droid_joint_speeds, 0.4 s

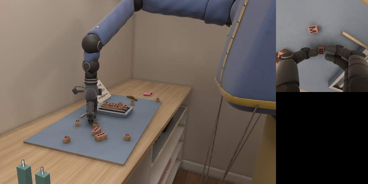R joints 100 15 -126 99 -56 4 -119, 735 -16 33, 1 0 -100, 36 -93 0, 17, tips 0 -21 158, 15 19 160, -15 19 161. Torso joints 801. Base. Camera 328 868 455, 19 -94 -28, -98 -21 5

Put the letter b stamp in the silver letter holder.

[0.00, 0.00, 0.00, 0.00, 0.00, 0.00, 0.00, 1.00, 0.000, 0.006, 0.000, 0.000, -0.006, -0.001, 0.000, -0.008, -0.001, 0.000, 0.000, 0.000, 0.000]
